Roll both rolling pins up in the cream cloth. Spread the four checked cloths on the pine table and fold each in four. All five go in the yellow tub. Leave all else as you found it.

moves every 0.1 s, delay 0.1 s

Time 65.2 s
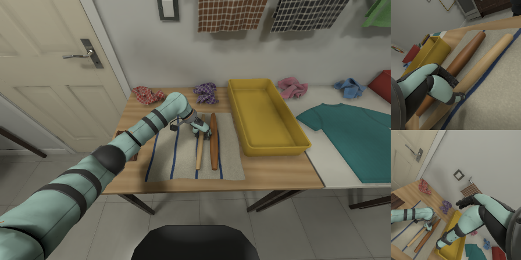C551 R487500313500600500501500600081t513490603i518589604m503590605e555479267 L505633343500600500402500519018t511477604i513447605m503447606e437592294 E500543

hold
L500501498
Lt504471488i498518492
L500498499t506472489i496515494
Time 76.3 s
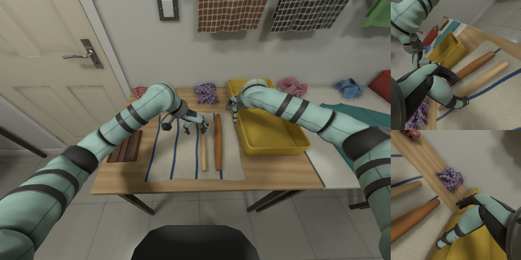C551 R540616365500600500492500600081t513490603i518589604m503590605e597570290 L499612335500600500401500484044t512489604i518433605m503432605e419590293 E500543

R500499499t500506501i500494501m500493500 L521499486500502500500
R500500499t500511501i500493501m500488500 L530500480500503500500
R500501499t500510501i500491501m500488500 L536501477500504500500
R500502499t500512500i500489500m500488500 L536503477500504500500e527507501
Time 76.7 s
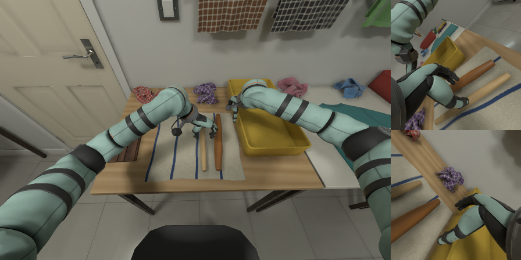C551 R540616365500600500492500600072t513497604i518583605m503581605e597570290 L509613329500600500401500487044t512489604i518433605m503432605e424590294 E500543

R500503499t500504500i500497500m500499500 L534504478500504499500
R500503499t500516500i500490500m500496500 L530505480500504499500
R499503499t500503500i500498500m500496500 L526505482500504500500
R499505498t500505500i500492500m500489500 L523506484500503500500
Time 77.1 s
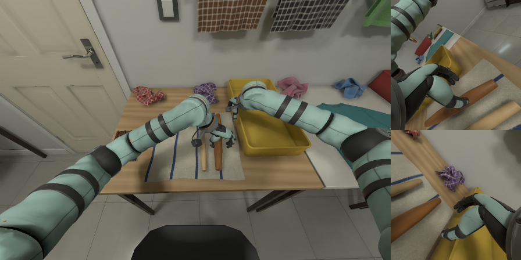C551 R540618365500600500492500600052t513509605i518573606m503575605e597571290 L523615320500600500400500494044t512489604i518433605m503432605e435592294 E500543

R499506498t500503500i500496500m500495500 L519507486500502499500e513500500
R499506499m500495500 L515508489500502499500e508497502
R499507499i500495500m500497500 L513509491500502500500e508499500
R500509499t500504499 L511512492500502500500
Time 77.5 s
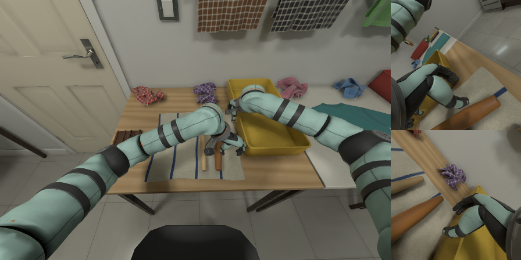C551 R540621365500600500492500600042t513513605i518568606m504567605e596573290 L532619315500600500400500497044t512489604i518433605m503432605e441592294 E500543

R500511499t501513498i500490499m500494499 L509515493
R500514499t500502500i500497500m500499500 L508517493500501499500
R499514499t500498500i500501500 L506517495500501499500
R499511499 L503515497500501500500
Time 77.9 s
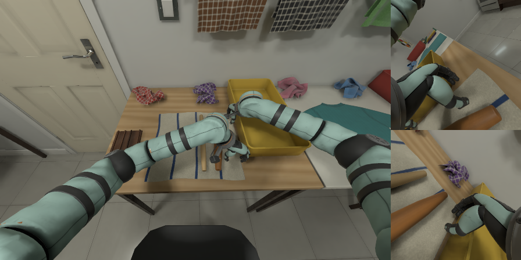C551 R540627365500600500492500600028t513520604i518561605m504562605e596576289 L536626312500600499400500499044t512489604i518433605m503432605e445595291 E500543

R499508498 L500511498501501500500
R499504498 L499505498
hold
hold
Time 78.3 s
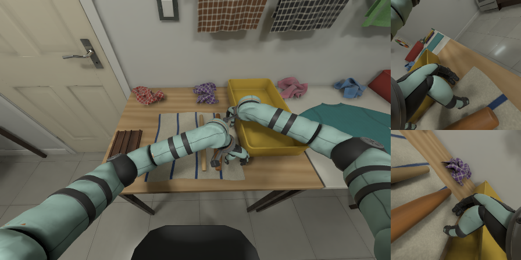C551 R540631365500600500492500600036t513515604i518564605m504564605e595578289 L537631311500600500400500501044t512489604i518433605m503432605e446597290 E500543

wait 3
L498499500
hold
L499498499
hold
hold
R501503499 L499503499
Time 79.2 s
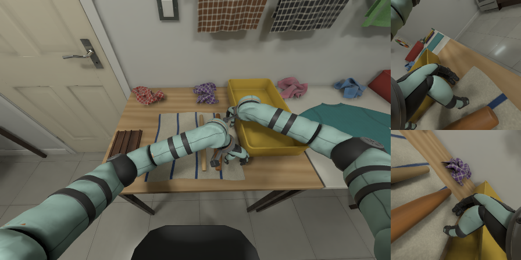C551 R540631365500600500492500600037t513515604i518564605m504564605e595578289 L537631311500600500400500501044t512489604i518433605m503432605e445597290 E500543

R501507499 L498507499
R500504499 L498505499
R500500499 L499500499
hold
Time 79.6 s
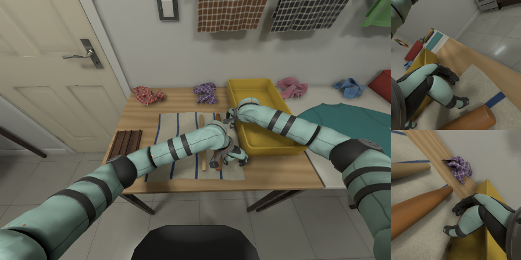C551 R541634365500600500492500600037t513515604i518564605m504564605e595579288 L536634312500600500400500500044t512489604i518433605m503432605e445599289 E500543

hold
hold
R499499499 L499500499
R499500499 L499501499
R499501499 L499501499
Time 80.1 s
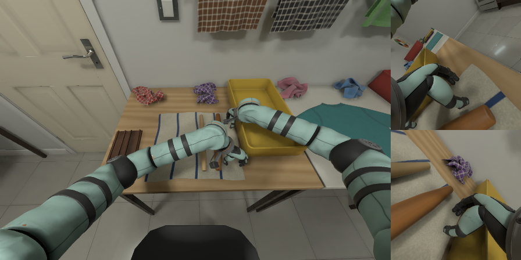C551 R541634365500600500492500600037t513515604i518564605m504564605e595579288 L536634312500600500400500501044t512489604i518433605m503432605e445599289 E500543

R499501499 L499501499
L499501499
Li499500500
Lm500500501
Rm500501500
Lt501500501i500499501
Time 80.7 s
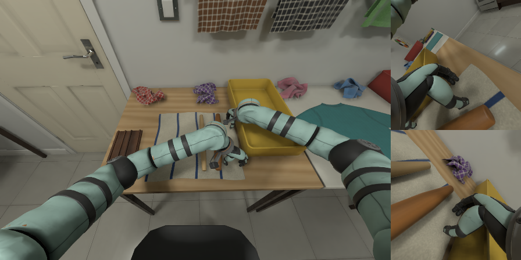C551 R541634366500600501492499600036t513515604i518564605m504564605e595580289 L537634312501600500400501501044t512489604i517433605m503433605e445599289 E500543

hold
Rt500502500i500498500m500499500 Lt501498500i500502500m500502500
R499501498t500505500i500496500 L498502499t501493499i500504499
Rt501512498i500492498m500496499 L497501499t501486498i500509499m500505499
R499501497t501519496i500487497m500494499 L497501499t502479496i500513498m500507499
R500500497t502519495i500487497m500493498 L497501499t502481496i500513498m501508499
R500500498t501516496m500494499 Lt501486496i500511498m501508499
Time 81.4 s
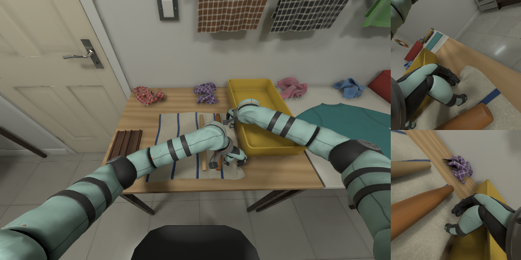C551 R541635365500600500492500600024t513522603i518557604m504561604e595580289 L536635312500600500400500501026t513478603i517440605m503437604e445599289 E500543

R499500497t501509497i500494499m500494499 L497500499t499509503i500496502m500500502
Rt500504499 L496500499m500499502
R499499497t500503500i500496500m500496501 L496501499t499511504i500495502m500500502
R499499497 L496502499
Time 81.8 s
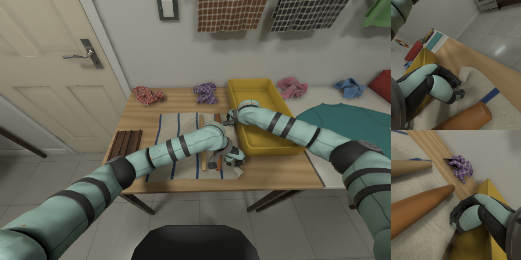C551 R541635364500600500492500600000t514538599i518548602m504553603e595580288 L535635312501600500400501501018t513474603i517445605m504442605e444599289 E500543

R500500498t500503500i500496499m500497500 Lt500499500i501501500m500502500
R500501498t500502500i500497500m500497500 L497502500t500496499i500503499
Rt500501500 L496502500t501489497i500507498m500503499
R500500497 L496502500t501483495i499511497m500505498
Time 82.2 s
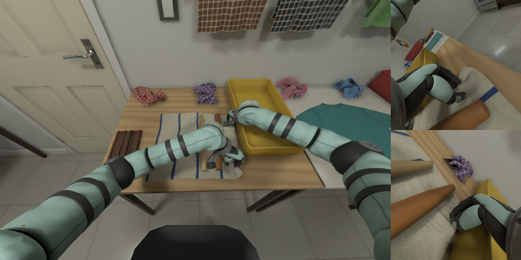C551 R541635364500600500492500600000t514538600i518545603m504550603e595580288 L534635312501600500400501501019t513476604i518445605m504443605e443599289 E500543

Rt500504499i499496499m500497500 L497501499t502483494i500511497m500505498
R499501497t501508498i499494498m500496500 L497501499m500504499
Rt501509497i499493497m500496499 L497500499t501491497i500506498m500503500
R500501497t502510496i500492497m500496499 L497501499i500507498
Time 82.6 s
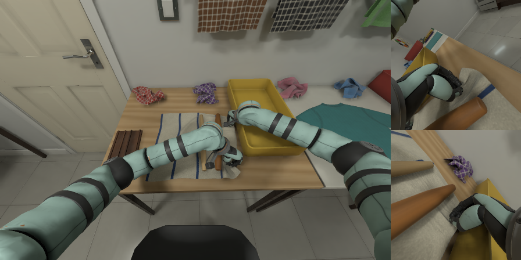C551 R541635363500600500492500600000t513538601i517545603m504548603e596580287 L533635312501600500400501501001t514464601i518452603m504449603e442600288 E500543

R500501497m500496499 L497501500t501491497i499508498m500503500
R500500497 L496501500t501490496i499509497
Rt502510496i499491497 Li499510497m500503500
R499501498 L497502500t501489495m500503499
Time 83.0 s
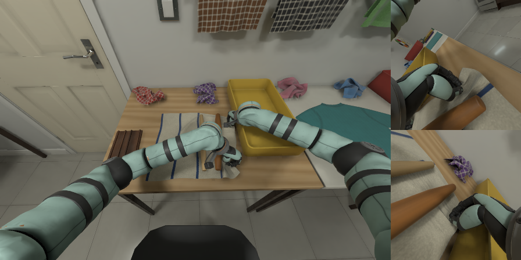C551 R541635362500600500492500600000t513539601i518545604m503546604e596580287 L533635312501600500400501501000t514463602i517451604m504451603e441600289 E500543

Rm500496499
Rt502511495i499490496 Lt501488495i500511496
hold
Rm501496498
Rt502512495 L499502499
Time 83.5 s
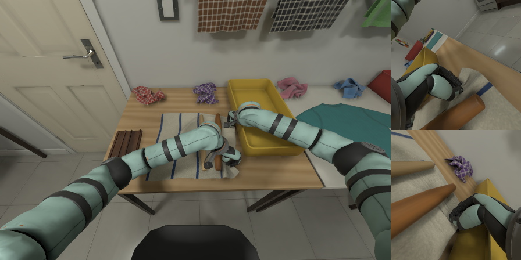C551 R541635362500600500492500600000t513539602i518544604m503546604e596580287 L532635312501600500400501500000t514463602i518452604m504453603e441600289 E500543

L499501499
R499498499 L498498499
R498494499m500495498 L498494499
R497488499 L498488499m500502500
R496484498 L496484499
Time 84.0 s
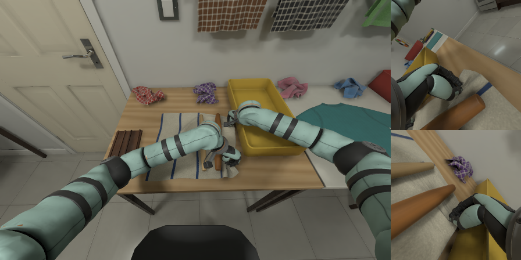C551 R541633362500600500492500600000t513539602i518545604m504546604e596580287 L532633311500600500400500500000t513462602i518452604m504453603e441599288 E500543

R494483498i499489496 L495484499
R492484499 L495485499t502488495i499511496m500502499
R491485500 L495486500
R490486499t502512495i498489495m500495498 L495487500
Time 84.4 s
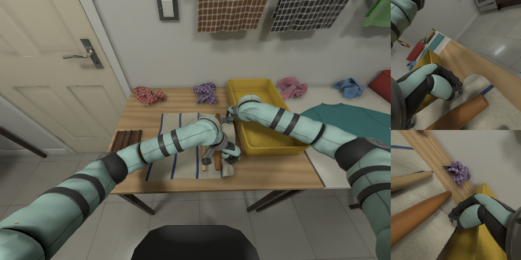C551 R538627362500600500492500600000t513540602i519544605m504545604e596577288 L530627312500600500400500500000t513462602i518453604m504453603e439597291 E500543

R491489499 L495489500i498511496m500503499
R493492499 L496492500
R495495499t502513494 L498495499
Rm501494498 Lt503487494i499512495
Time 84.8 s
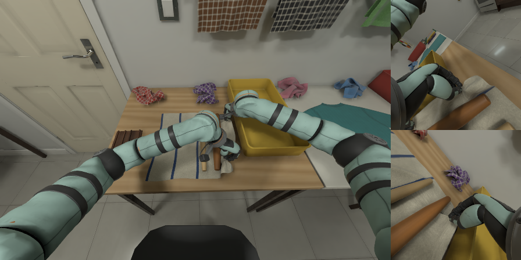C551 R535623362500600500492500600000t513540602i518544605m503545604e595575290 L528623312500600500400500500000t511462602i517453605m504454603e437594292 E500543

hold
Ri498488495
hold
hold
R496497499500500498500m500494497 L496497499500500498500
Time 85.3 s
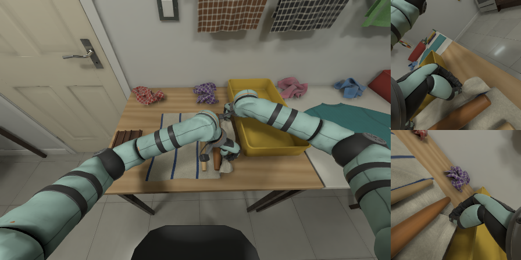C551 R535623362500600500492500600000t513540602i517545605m504544605e594575290 L528623312500600500400500501000t511462602i517453605m503454603e437594292 E500543

R492495499500500496500 L492495499500500496500
R487493498500500495500 L489493500500500494500
R483491498500500494500 L487492500500500493500
R483492499500500493500 L485493500500500492500
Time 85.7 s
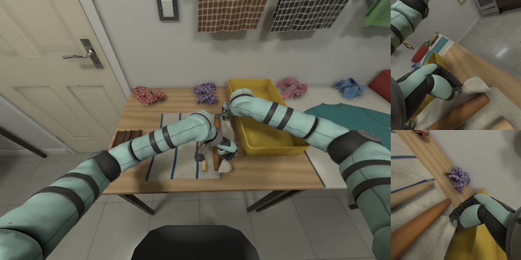C551 R532622362505600500492500600000t513540602i516545605m504544605e591575292 L526622312506600500400506501000t511462602i517453605m503454603e433596291 E500543

R483494499500500493500 L485495499500500492500
R483496499500500493500 L486496499500500491500
R483497499500500493500 L486498500500500491500
R483498499500500493500 L485499500500500491500
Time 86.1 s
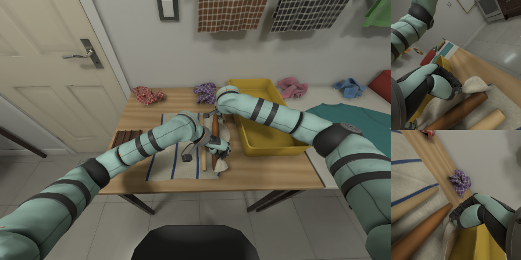C551 R526620362514599500492501600000t513540602i516545605m504544605e583573297 L521620312517599500401517501000t511462602i517453605m503454603e425600287 E500543

R483499499501500493500 L484500499500500491500
R483499499501500493500 L484500499500500491500e486513482
R483499499500500493500 L484500500500500491500e488513481
R483500499500500492500 L485501499500500491500
